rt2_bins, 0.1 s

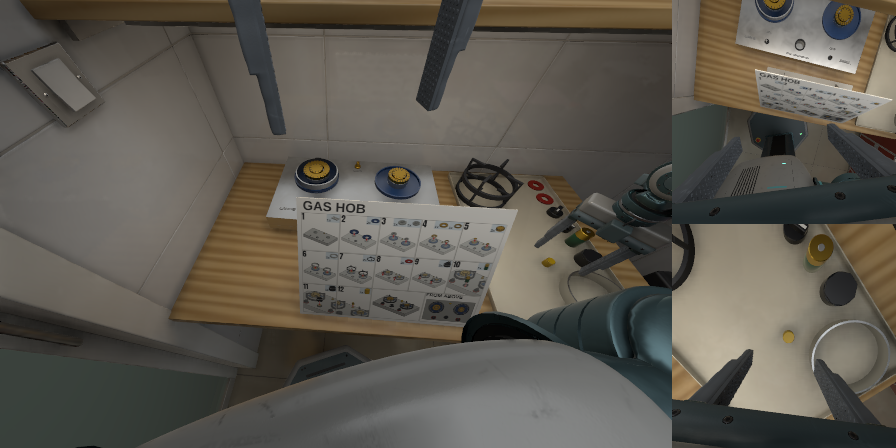R 232 -650 82, 0 0 -100, -91 -42 0, 92. L 309 -95 495, -1 -1 -100, 0 -100 1, 128. Base. Camera 124 -24 586, 58 -16 -80, -27 -96 0

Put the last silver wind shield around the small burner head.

0 113 120 125 128 128 128 72 128 128 128 128 128 128 0 128 128 128
